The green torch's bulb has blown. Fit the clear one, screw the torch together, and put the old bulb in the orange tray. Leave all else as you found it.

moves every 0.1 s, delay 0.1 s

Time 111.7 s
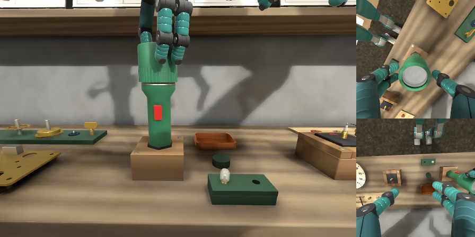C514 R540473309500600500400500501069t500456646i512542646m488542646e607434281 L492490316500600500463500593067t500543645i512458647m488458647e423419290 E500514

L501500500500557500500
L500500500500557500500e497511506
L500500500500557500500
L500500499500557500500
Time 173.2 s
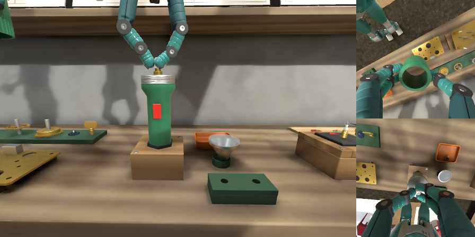C514 R491493315500600500599500515000t500493645i512507646m488508646e562421293 L440476305500600500415500553051t500534645i512467647m488467647e379428262 E500514

R500499500500499500500t500495500i500505500m500504500
R500499499500498500500t500490500i500509500m500508500
R500499499500497500500t500489501i500509501m500508500
R501499500500497500500t500493501i500508501m500507500
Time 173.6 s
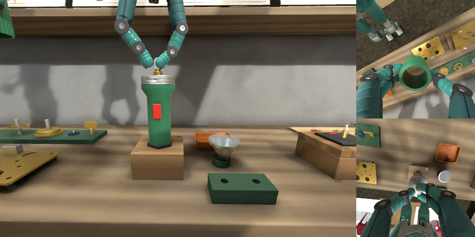C514 R490493315500600500599500517006t500489645i512511646m488512647e562421293 L440476305500600500415500553051t500534645i512467647m488467647e379428262 E500514

R501500500500493500500i500506501m500505500
R501501499500473500500i500502500m500502500
R501501499501453500500i500499500m500499500e505510506
R502500498501445500500
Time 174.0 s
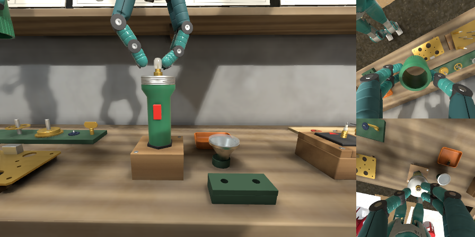C514 R491492315500600500593501536020t500482646i512519647m488519647e563423294 L440476305500600500415500553051t500534645i512467647m488467647e379428262 E500514

R502500498501444500500e504511506
R502501499501443500500
R502500499501443500500
R502500500501443500500e503511505
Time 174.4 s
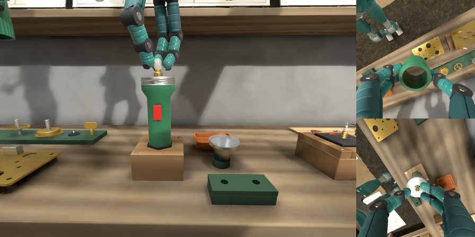C514 R491493314499600500544500590018t500482646i512517647m488517647e565428297 L440476305500600500415500553051t500534645i512467647m488467647e379428262 E500514

R502500500500443500500
R502500500500443500500
R502501501501443500500e502510504
R502501501501443500500
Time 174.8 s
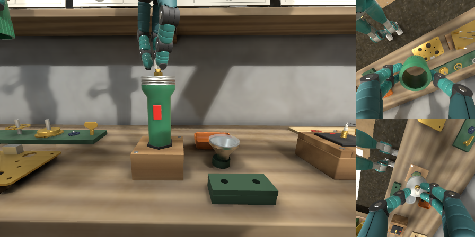C514 R492492314499600499450500587018t500482646i512517647m488517647e566434300 L440476305500600500415500553051t500534645i512467647m488467647e379428262 E500514

R501500502501443500500
R501500502501443500500e500510504
R500500502501443500500
R500500502501442500500
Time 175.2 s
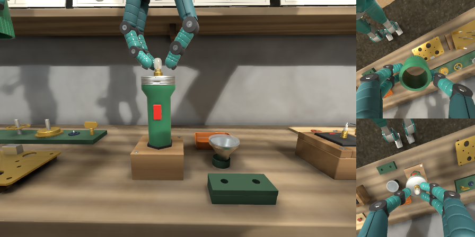C514 R493493315499600500402500518018t500482646i512517647m488517647e567438301 L440476305500600500415500553051t500534645i512467647m488467647e379428262 E500514

R500501502500443500500e497508503
R499500502500444500500
R498500502501443500500
R498500501501442500500e496509503
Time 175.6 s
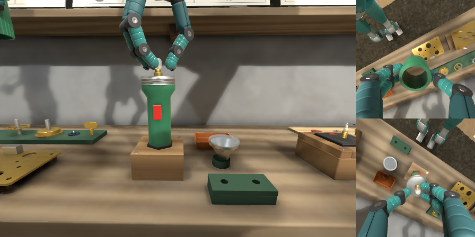C514 R493492316500600499423499437018t500482646i512517647m488517647e566443303 L440476305500600500415500553051t500534645i512467647m488467647e379428262 E500514

R498500500501443500500
R499500500501443500500e498506502
R498500500500443500500
R498501500500443500500
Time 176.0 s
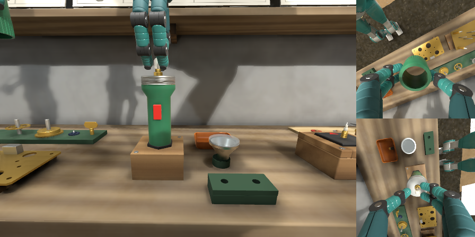C514 R492492316500600500499500400018t500482646i512517647m488517647e565446304 L440476305500600500415500553051t500534645i512467647m488467647e379428262 E500514

R498501499500447501500e497507502
R499500499501467501500
hold
hold
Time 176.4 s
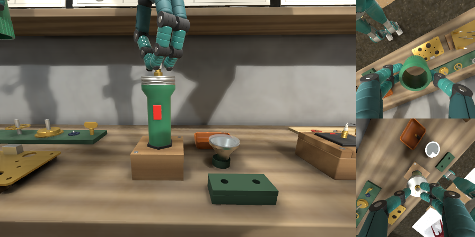C514 R491492316500600500565500424018t500482646i512517647m488517647e564449305 L440476305500600500415500553051t500534645i512467647m488467647e379428262 E500514

hold
Rt500505500i500496500m500496500
Ri500495500m500495500
Rt500506500i500495500m500495500
Rt500506500i500495500m500495500
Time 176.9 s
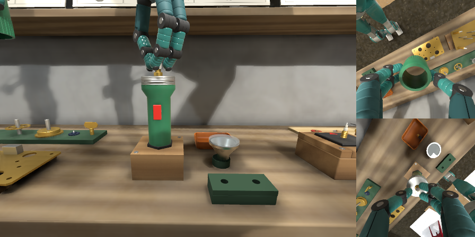C514 R491493316499600500566500425011t500486646i512514647m488514647e564449305 L440476305500600500415500553051t500534645i512467647m488467647e379428262 E500514

Rt500505500i500495500m500495500
Rt500505500i500494500m500495500
Rt500505500i500499500m500494500
Rt500500499m500494499
R500500501500504500500t500505498i500496498m500496498
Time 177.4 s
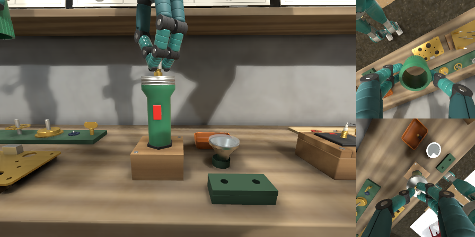C514 R491492316499600500566500425002t500491646i512510648m488509647e564449305 L440476305500600500415500553051t500534645i512467647m488467647e379428262 E500514

R501500501499524499500t500509496i500492497m500494497 Lt500478494m500519495
R502500501499546499500t500509496m500495497e503492498
R502500501500555500500
R502499500500557500500t500509496i500493497m500494497
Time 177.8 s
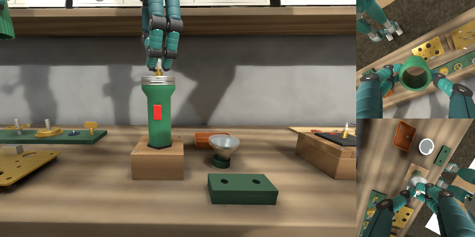C514 R491493316500600499535499406000t500492646i512508647m488508647e564448304 L440476305500600500415500553051t500535645i512467647m488467647e379428262 E500514

R502499499499558500500t500509495m500493496
R502499499499558500500t500510495i500492496m500492496e503490497
R501499499500558500500
R501499499500558499500i500492497m500492497
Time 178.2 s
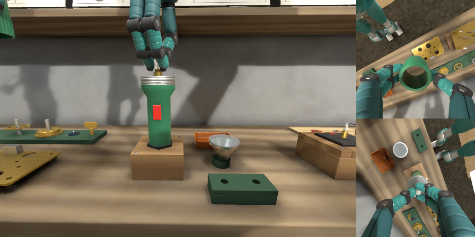C515 R492493316500600499450499413000t500493645i512507646m488508646e566445303 L440476305500600500415500553051t500535645i512467647m488467647e379428262 E500514

R501499498499558500500e502491497
R500499498499558500500
R500499498499558500500e501488496
R500499498499558500500
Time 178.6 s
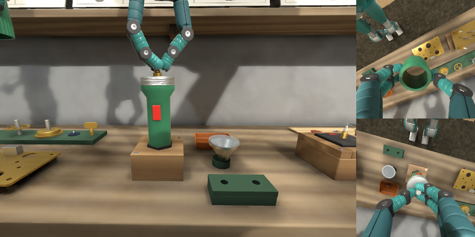C514 R493493315500600500404500472000t500493645i512506646m488508646e567441302 L440476305500600500415500553051t500535645i512467647m488467647e379428262 E500514

R499499498500557500500
R499499498500558500500e499487495
R498499499499558500500
R498498499499557500500
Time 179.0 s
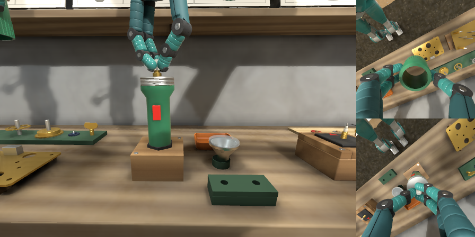C514 R493493314500600500418500557000t500494645i512506646m488505645e567436300 L440476305500600500415500553051t500535645i512467647m488467647e379428262 E500514

R498498499500557500500e497487495
R497499499500557500500
R497498500499558500500e497487494
R498499500499558500500
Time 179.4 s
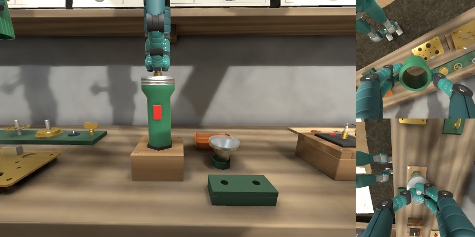C514 R492493314500600500502500600000t500494645i512506646m488505645e565431298 L440476305500600500415500553051t500535645i512467647m488467647e379428262 E500514

R498498501500558500500e496486493
R498498501500558500500
R499498502499558500500e495485492
R499498502499553500500t500507497i500495498
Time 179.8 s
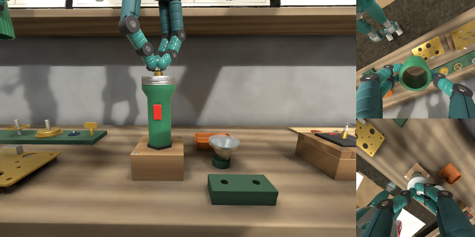C514 R491493314500600500578500562000t500494645i512505646m488505645e563425296 L440476305500600500415500553051t500535645i512467647m488467647e379428262 E500514

R499499502500533500500i500496498m500496498
R500499501500512500500
Ri500496498
hold
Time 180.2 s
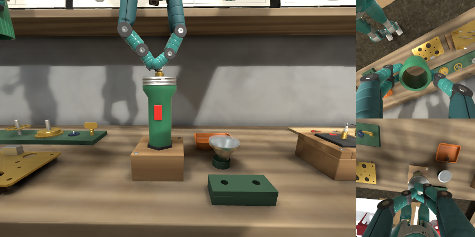C514 R491493315500600499599500515000t500496644i512504646m488506646e562422294 L440476305500600500415500553051t500535645i512467647m488467647e379428262 E500514

Rt500506497m500495498
hold
Rt500502498i500500499m500499499
Rt500486502i500515502m500514502
Rt500469502i500529502m500525502
R500499500500499500500t500464502i500535501m500531501
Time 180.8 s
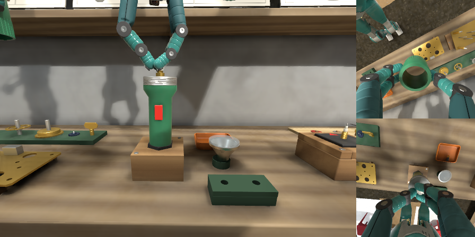C514 R490493315500600499599500516002t500490645i512508646m488509646e562422294 L440476305500600500415500553051t500535645i512467647m488467647e379428262 E500514

R502499500t500472500i500534500m500531501
R501500500500499500500t500485499m500523499
R500495499i500509499m500511499
R500485499500499500500i500502500m500504500
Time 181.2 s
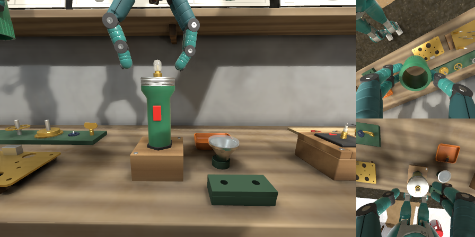C514 R491493315500600499599500517068t500458646i512543647m488542647e562422294 L440476305500600500415500553051t500535645i512467647m488467647e379428262 E500514

R505480500500491500500i500499500
R513482501500477500500m500499500e514497496
R521488502501465500500e520501498
R525495502501457500500e526508501
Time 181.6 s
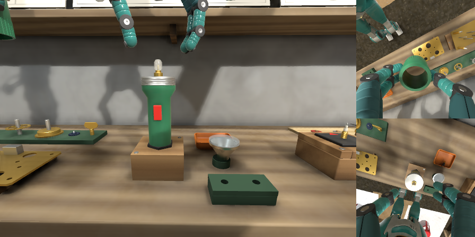C514 R495485315500600500592500540070t500456646i512543646m488543647e565420292 L440476305500600500415500553051t500535645i512467647m488467647e379427262 E500514

R527500502500454500500e527511502
R528502502500453500500
R527502502501453500500
R527503502501453500500
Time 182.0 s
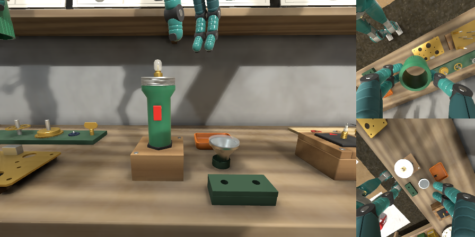C514 R505485316499600500553500585070t500456646i512543646m488543647e577424293 L440476305500600500415500553051t500535645i512467647m488467647e379428262 E500514

R525504502500453500500e523512498
R523506502500453499500e519511498
R519511501501453499500e516514500
R514517501501452500500e515516501
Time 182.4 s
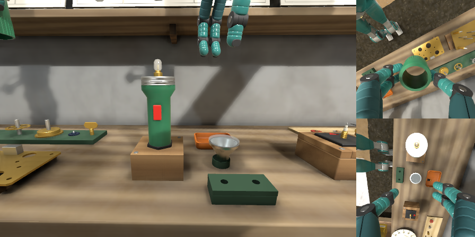C514 R516486317500600500484500599070t500456646i512543646m488543647e587430292 L440476305500600500415500553051t500535645i512467647m488467647e379428262 E500514

R509522501500453500500
R504526501500454500500
R501531500501453500500
R500532500501453500500e502519506
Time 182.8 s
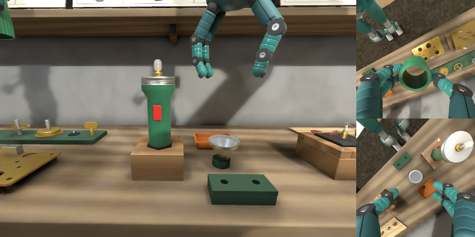C514 R520497317500600500417500556070t500456646i512543646m488543647e592439294 L440476305500600500415500553051t500535645i512467647m488467647e379428262 E500514

R500533500501458500500e501517505
R500534500500467500500
R500531500500480500500
R500525501501492500500
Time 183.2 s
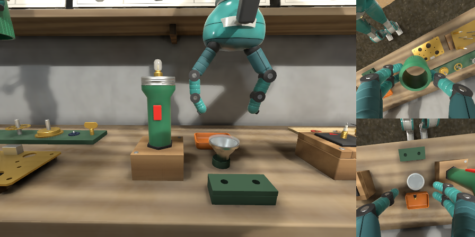C514 R520512317500600499400500503070t500456646i512543646m488543647e593447296 L440476305500600500415500553051t500535645i512467647m488467647e379428262 E500514

R500517500500498500500
hold
R500501500
hold
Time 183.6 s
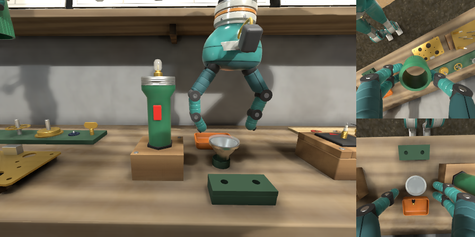C514 R520518317500600499400500499070t500456646i512543646m488543647e593452297 L440476305500600500415500553051t500535645i512467647m488467647e379428262 E500514

hold
R501506500
R501512500501500500500
R500514500
R500513500
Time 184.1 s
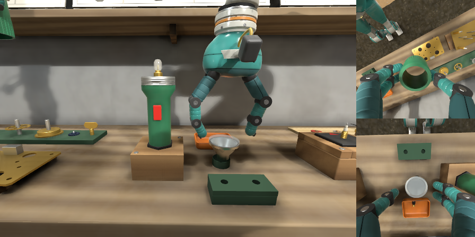C514 R520521317500600500400500499070t500456646i512543646m488543647e593453297 L440476305500600500415500553051t500535645i512467647m488467647e379428262 E500514

R500512500
R500511500
hold
R500502500
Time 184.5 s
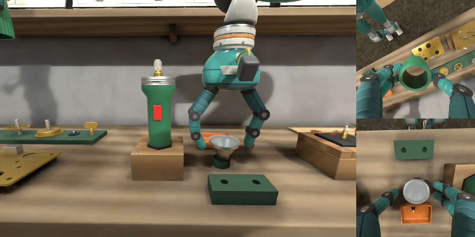C514 R520526317499600500400499499070t500456646i512543646m488543647e593456298 L440476305500600500415500553051t500535645i512467647m488467647e379428262 E500514

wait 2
Rt500504500i500496500m500496500
Rt500512500i500488500m500488500
Rt500512500i500488500m500488500
Rt500503500i500497500m500498500
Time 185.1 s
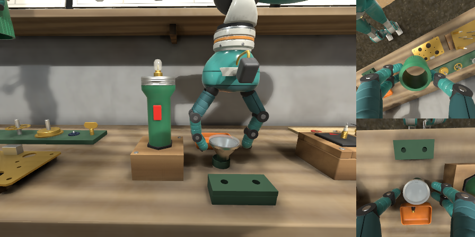C514 R520526317499600500400499499057t500463646i512537647m488537647e593456298 L440476305500600500415500553051t500535645i512467647m488467647e379428262 E500514

Rt500504499i500496499m500497499
Rt500505499i500496499m500496499
hold
hold
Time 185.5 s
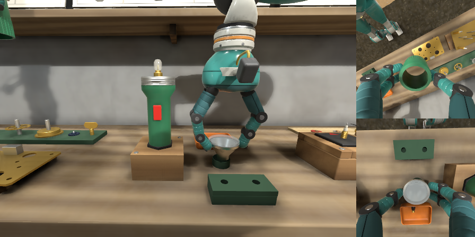C514 R520526317499600500400499499048t500467645i512533646m488533646e593456298 L440476305500600500415500553051t500535645i512467647m488467647e379428262 E500514

R500499500m500497500
R500496500
R500492500
R500491500
R500492500
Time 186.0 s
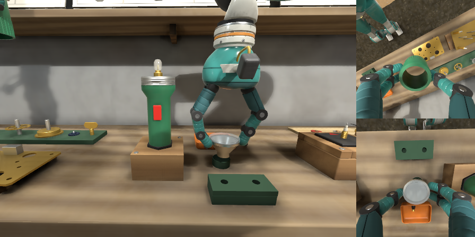C514 R520525317500600500400500499048t500468645i512533646m488532646e593456298 L440476305500600500415500553051t500535645i512467647m488467647e379428262 E500514

Re500494499
R500499500
hold
R500500500
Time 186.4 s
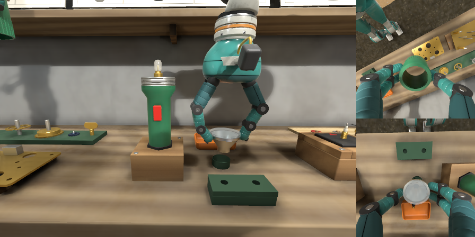C514 R520523317499600500400499499048t500468645i512533646m488532646e593454298 L440476305500600500415500553051t500535645i512467647m488467647e379428262 E500514

R500498500
R500488500
R500477500
R500467500
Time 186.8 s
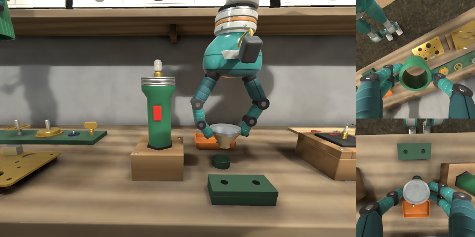C514 R520519317499600500400499499048t500468645i512533646m488532646e593453297 L440476305500600500415500553051t500535645i512467647m488467647e379428262 E500514

R500460499
R500456500
R500456500e496478495
R499456499e496477494
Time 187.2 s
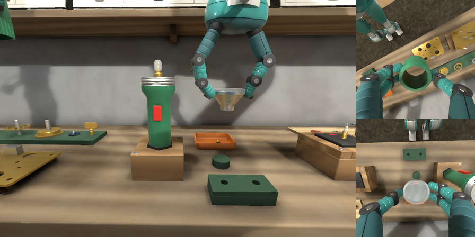C514 R521502317500600500400500499048t500468645i512533646m488532646e593445296 L440476305500600500415500553051t500535645i512467647m488467647e379428262 E500514

R497457499e493480496
R488461499e487482499
R478468498
R467481497
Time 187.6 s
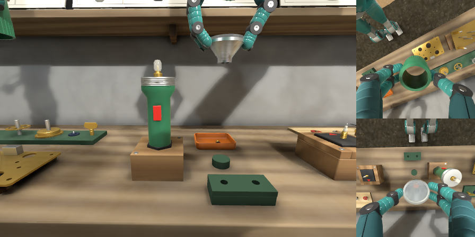C514 R517484317500600500400500499048t500468645i512533646m488532646e589436294 L440476305500600500415500553051t500535645i512467647m488467647e379427262 E500514

R459492497
R458499497
R460502497e464496506
R469505498e472498504
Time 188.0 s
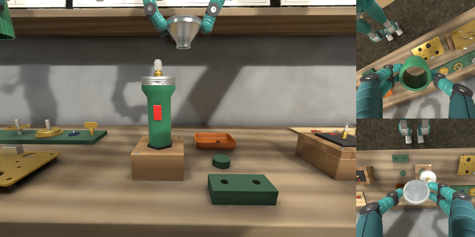C514 R500480315500600500400500499048t500468645i512533646m488532646e574433298 L440476305500600500415500553051t500535645i512467647m488467647e379428262 E500514

R480507499e483501503
R491506500
hold
hold
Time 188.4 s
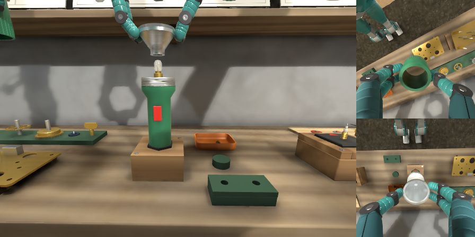C514 R492483315500600500400500499048t500468645i512533646m488532646e565433299 L440476305500600500415500553051t500535645i512467647m488467647e379428262 E500514

hold
R500503500
R501507500
R501509500499500500500
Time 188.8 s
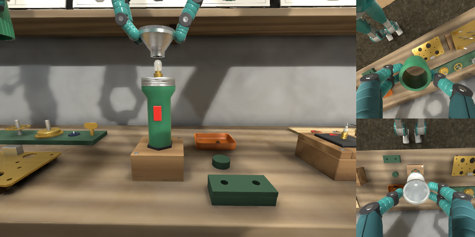C514 R492484315500600500400500499048t500468645i512533646m488532646e565433299 L440476305500600500415500553051t500535645i512467647m488467647e379428262 E500514

R500509500
R500510500
R500510500
R500509500
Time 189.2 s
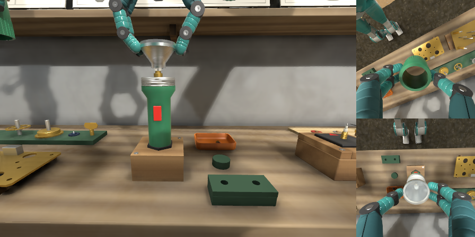C514 R492488315500600500400500499048t500468645i512533646m488532646e566436300 L440476305500600500415500553051t500535645i512467647m488467647e379428262 E500514

R500508500
R500505500
hold
hold
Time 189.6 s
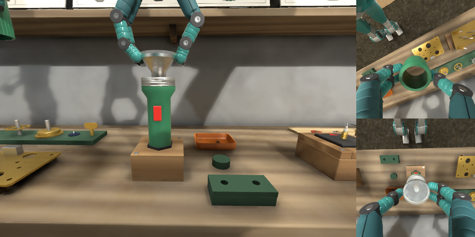C514 R492491315500600499400500499048t500468645i512533646m488532646e566437301 L440476305500600500415500553051t500535645i512467647m488467647e379428262 E500514

Rt500503500i500498500
Rt500501500i500499500m500499500
Rt500499500i500501500m500501500
R500500500500501500500t500498500i500502500m500502500
Rt500496500i500504500m500504500
R500498500500501500500t500495500i500505500m500505500
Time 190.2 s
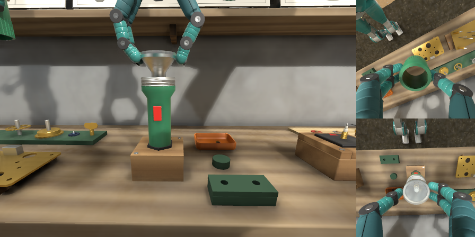C514 R492491315500600500400500500051t500466645i512534646m488534646e566437301 L440476305500600500415500553051t500535645i512467647m488467647e379428262 E500514

R500490500t500491500i500508500m500509500
R501482499 L502500500
R506478498 L509500502
R513479497t500497500e511487493 L518500504
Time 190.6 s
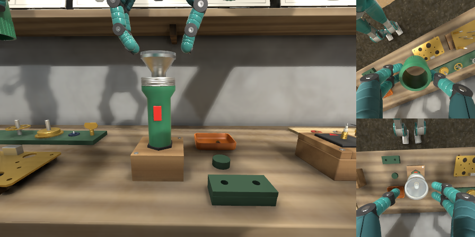C514 R493485315500600500400500500066t500458645i512541646m488541646e566436300 L441476305500600500415500553051t500535645i512467647m488467647e380428262 E500514

R526486495 L529500506
R537494493 L536500508
R542498492 L541499509
R543498491 L542499509
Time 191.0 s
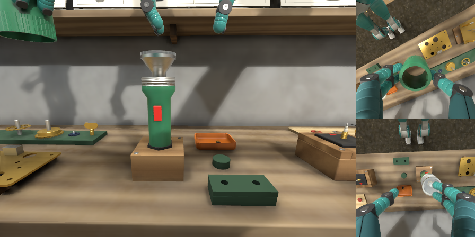C514 R506480312500600500400500500069t500456645i512542646m488543646e576432297 L454476308500600500415500553051t500535645i512467647m488467647e387424270 E500514

R543499490e540501484 L541500509
R542498491e539500481 L541500509
R542498491 L542500509
R542498491 L542500509
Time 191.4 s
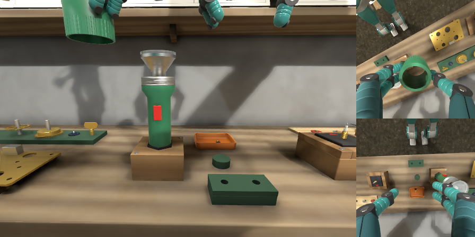C514 R524479308500600500400500500069t500456645i512542646m488543646e594433290 L473476312500600500415500553051t500535645i512467647m488467647e402420281 E500514

R541499492 L539500509e537494514
R537499492 L535500508
R528499493 L526503506
R519499496 L516506503
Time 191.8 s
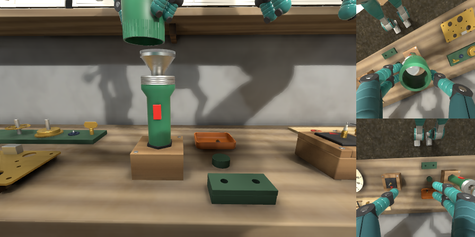C514 R542478305500600500400500500069t500456645i512542646m488543646e609435280 L490476315500600500415500553051t500535645i512467647m488467647e418417287 E500514

R510499499500500500500 L506505502
L501502501
R500500500
hold
hold
